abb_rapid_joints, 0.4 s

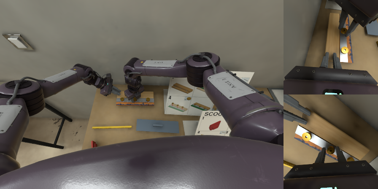R joints 70 6 -105 61 -66 -9 -63, 492 -18 883, 0 0 -100, 47 -88 0, 34. L joints 67 20 -108 44 -41 40 -155, 557 86 882, -10 -64 -76, -99 15 0, 13. Torso joints 891. Base. Head -8 60. Camera 122 -8 1585, 49 -7 -87, -14 -99 0
T_ROB_R: MoveAbsJ [70.3,6.5,-104.9,61.4,-65.8,-9.1,-62.6], vmax, fine, tool0;
T_ROB_R: g_MoveTo 33.7;
T_ROB_L: MoveAbsJ [66.6,20.4,-107.6,43.6,-40.5,40.0,-155.4], vmax, fine, tool0;
T_ROB_L: g_MoveTo 13.4;
Set_torso [890.8];
Set_base [0.0,0.0,0.0];
Set_head [-8.1,60.0];

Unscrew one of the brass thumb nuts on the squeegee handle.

T_ROB_R: MoveAbsJ [64.8,7.7,-94.3,59.5,-70.1,-17.2,-17.6], vmax, fine, tool0;
T_ROB_L: MoveAbsJ [66.2,19.9,-107.8,43.0,-40.3,39.7,-155.3], vmax, fine, tool0;
Set_base [0.0,0.1,0.0];
Set_head [-8.2,60.0];
